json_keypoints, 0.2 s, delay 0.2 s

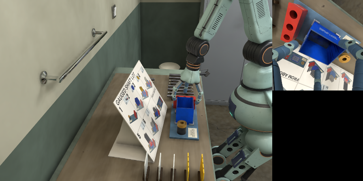R 311 143 142, 14 -1 -99, -1 100 -1, 100, tips 0 -56 146, 52 30 147, -50 29 147. Base. Camera 351 1222 750, 16 -87 -47, -99 -16 -3
{"arm": {"points": [293.8, 144.1, 261.2, 311.4, 83.4, 143.0, 309.8, 203.0, 141.9], "thumb": [0.0, -55.7, 146.2], "index": [51.9, 30.0, 146.6], "middle": [-50.1, 28.7, 147.0]}, "base": [0.0, 0.0, 0.000]}

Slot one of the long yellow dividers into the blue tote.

{"arm": {"points": [289.5, 204.8, 268.8, 291.9, 157.5, 148.5, 314.9, 251.0, 150.8], "thumb": [0.0, -46.5, 146.8], "index": [39.5, 22.6, 146.6], "middle": [-38.2, 22.2, 147.0]}, "base": [-0.2, 0.2, 0.000]}
